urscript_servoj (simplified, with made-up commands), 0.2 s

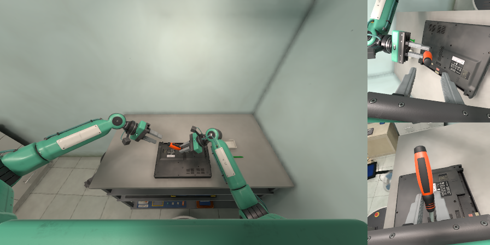R joints 15 6 -20 99 -120 87 -60, 523 12 136, -1 80 -60, 100 1 -1, 21. L joints 53 56 -68 109 107 -52 36, 523 143 232, 0 -76 -64, -1 64 -76, 48. Torso joints 767. Base. Head 0 46. Camera 136 2 759, 69 0 -72, 0 -100 0
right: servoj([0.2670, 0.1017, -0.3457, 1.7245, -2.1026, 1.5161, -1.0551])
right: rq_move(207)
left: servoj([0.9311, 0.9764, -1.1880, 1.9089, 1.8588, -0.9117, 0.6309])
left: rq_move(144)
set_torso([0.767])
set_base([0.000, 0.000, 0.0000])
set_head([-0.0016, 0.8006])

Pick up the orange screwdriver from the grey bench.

right: servoj([0.2818, 0.0657, -0.3659, 1.7297, -2.1227, 1.5005, -1.0256])
right: rq_move(255)
left: servoj([0.9319, 0.9763, -1.1880, 1.9100, 1.8583, -0.9119, 0.6326])
set_base([0.000, 0.000, 0.0001])
